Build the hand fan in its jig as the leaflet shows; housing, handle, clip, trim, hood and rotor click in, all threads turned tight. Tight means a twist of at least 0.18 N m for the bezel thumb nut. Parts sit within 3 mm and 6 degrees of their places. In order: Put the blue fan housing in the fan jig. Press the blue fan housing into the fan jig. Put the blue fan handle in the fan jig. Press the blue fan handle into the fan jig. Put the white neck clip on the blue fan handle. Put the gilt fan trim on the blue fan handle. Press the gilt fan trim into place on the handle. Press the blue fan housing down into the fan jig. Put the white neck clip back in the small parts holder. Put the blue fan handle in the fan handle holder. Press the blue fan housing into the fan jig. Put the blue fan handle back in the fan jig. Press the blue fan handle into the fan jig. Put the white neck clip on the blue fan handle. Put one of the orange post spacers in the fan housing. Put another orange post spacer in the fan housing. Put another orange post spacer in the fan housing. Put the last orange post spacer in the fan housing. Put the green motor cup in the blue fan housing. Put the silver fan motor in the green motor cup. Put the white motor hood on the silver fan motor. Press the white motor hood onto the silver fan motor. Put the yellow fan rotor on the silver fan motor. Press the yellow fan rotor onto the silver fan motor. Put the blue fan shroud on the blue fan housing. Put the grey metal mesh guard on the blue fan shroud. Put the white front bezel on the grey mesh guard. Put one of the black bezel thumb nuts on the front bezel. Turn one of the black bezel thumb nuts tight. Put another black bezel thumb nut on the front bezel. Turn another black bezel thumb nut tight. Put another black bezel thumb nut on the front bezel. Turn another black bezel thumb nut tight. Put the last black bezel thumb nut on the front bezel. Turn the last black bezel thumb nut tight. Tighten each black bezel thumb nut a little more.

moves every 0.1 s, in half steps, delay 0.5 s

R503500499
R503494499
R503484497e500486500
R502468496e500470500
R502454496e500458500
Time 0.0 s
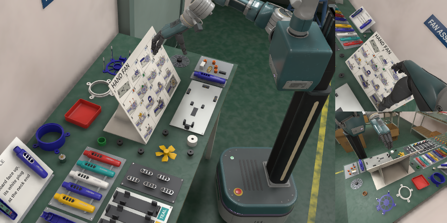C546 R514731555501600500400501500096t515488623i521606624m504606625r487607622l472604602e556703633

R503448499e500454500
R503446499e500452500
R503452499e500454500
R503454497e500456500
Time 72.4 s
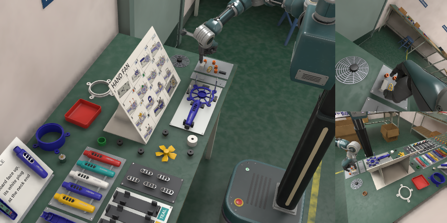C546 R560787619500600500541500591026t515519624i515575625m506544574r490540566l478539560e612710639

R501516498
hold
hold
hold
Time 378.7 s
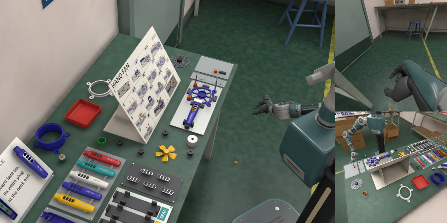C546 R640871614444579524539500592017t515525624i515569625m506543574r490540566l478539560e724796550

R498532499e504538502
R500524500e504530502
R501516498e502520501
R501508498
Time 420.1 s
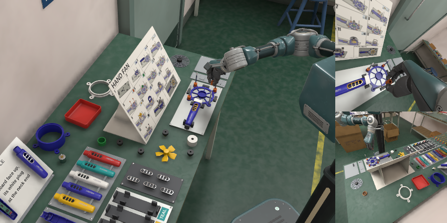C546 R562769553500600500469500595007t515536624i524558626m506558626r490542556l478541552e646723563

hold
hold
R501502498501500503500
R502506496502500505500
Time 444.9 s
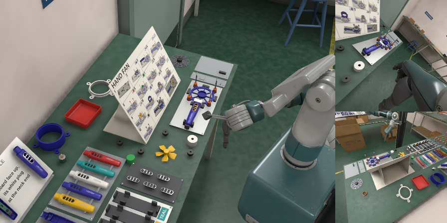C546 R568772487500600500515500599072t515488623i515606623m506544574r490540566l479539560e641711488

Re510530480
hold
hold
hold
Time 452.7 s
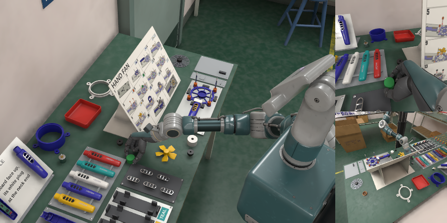C546 R480799477463580453435514574019t515523624i515571625m506543575r490540567l478539560e596747475

Rt501511497i502489497m500500497r500500497
R501492498t501512497i502488497m500500497r500500497l501500497
R502480496m500500497r500500497l501500497
R503460493m500500497r500500497
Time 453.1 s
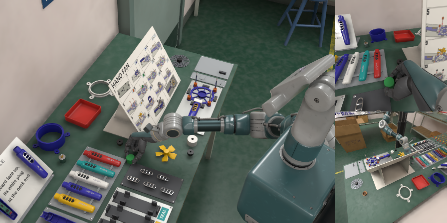C546 R480799477463580453435514574017t515525625i515570625m506543575r490540567l478539560e596747475

R505442487m500500497r500500497l500500498
R513436484507498499500m500500497r500500497l500500498
R523444481516494498500
R529460484525492497500m500500497r500501498l500501498
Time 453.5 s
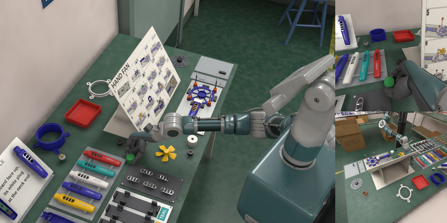C546 R480798477463580453435514574015t515526624i516568625m506543571r490540563l479539556e596747475

R531480489530490495500
R530492491531490493500
R530498491531490493500t502512497m500501498r499501499l500501499
R528498490531488493500e516490509
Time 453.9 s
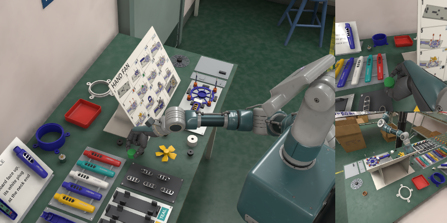C546 R482787475464581455434512574015t515526624i516568625m506544567r490540559l479539554e599745477

R530498491531488493500e516488509
R530496491531488493500r500501499l500501499e515490506
R531498489532488492500e514494504
R528498490532488492500e511494505
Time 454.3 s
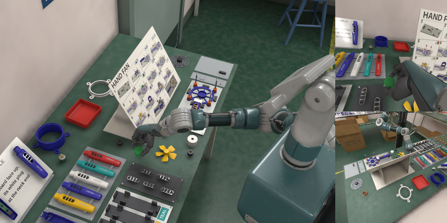C546 R488784474469590471429499571015t515526624i516568625m506544564r490541558l479540552e603743479

R528500490530488491500
R530498491531488489500
R530498491529488488500
R528498490529488488500
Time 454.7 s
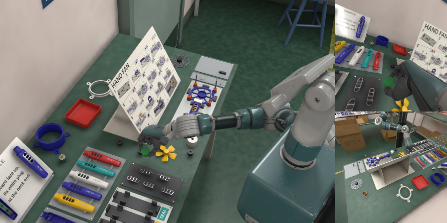C546 R495784473475596489423487563015t516526624i516568625m506545563r490542557l478541551e607742481

R528498490529490488500
R529500488529490488500
R530500491530488486500
R530500491530488486500
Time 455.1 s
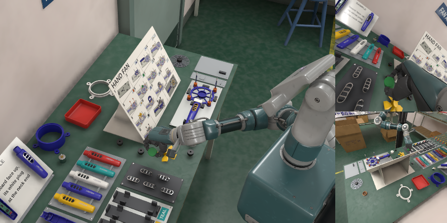C546 R501783472483598509417481552015t516526624i516568625m506545563r490542556l478542551e609741481

R530500491530490486500
R530500491529490484500
R528500490529490484500e498494506
R528500490529490484500
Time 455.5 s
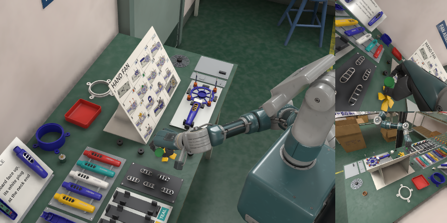C546 R507783471489595528412478541015t516526624i516568625m506545563r490542556l478542551e610740482

R530502491527490483500
R530500491527490483500
R529502493527492481500
R527502492527492481500
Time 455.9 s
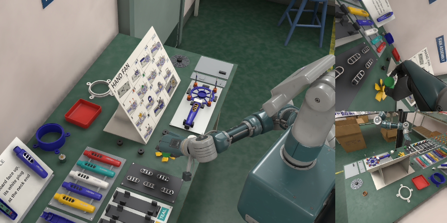C546 R514783471497589546406481530015t516526624i516568625m506545563r490542556l478542551e611740482

R528502490527492481500
R527512492525494482500
R525532493521494485500
R515546495515496489500e499510493
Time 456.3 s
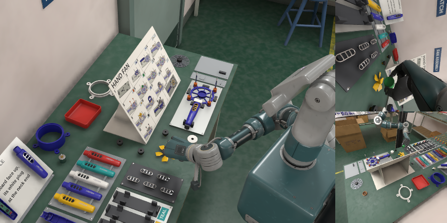C546 R520783470502578563403487519015t516526624i516568625m506545563r490542556l478542551e611740482

R508550497e497510492
R502544496
R502534496
R499518497
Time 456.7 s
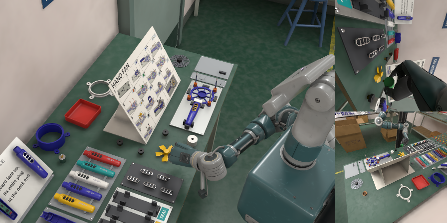C546 R526784469508564576401497513015t516526624i516568625m506545563r490542556l478542551e610741481

hold
R499500497
hold
hold
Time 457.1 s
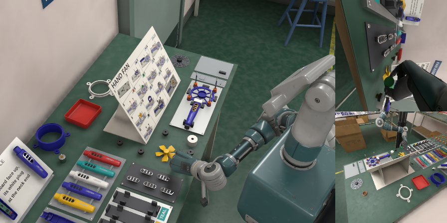C546 R528794469509560579401500511015t516526624i516568625m506545563r490542556l478542551e609744479

R501500498
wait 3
R501504498
R503510499
R503512497
R503512497
R501512498
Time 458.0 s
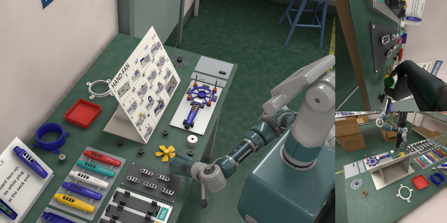C546 R528796469509560579401500511015t516526624i516568625m506545563r490542556l478542551e609744478

R501510498
hold
R501500498
hold
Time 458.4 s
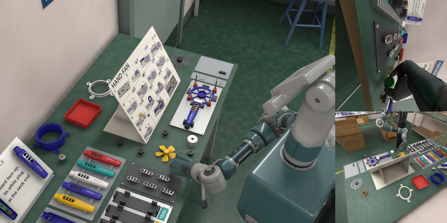C546 R528798469509560579401500511015t516526624i516568625m506545563r490542556l478542551e610745478

hold
Rt500506499i500494499
Rt499500500i500499500
Rt500499500i500501500
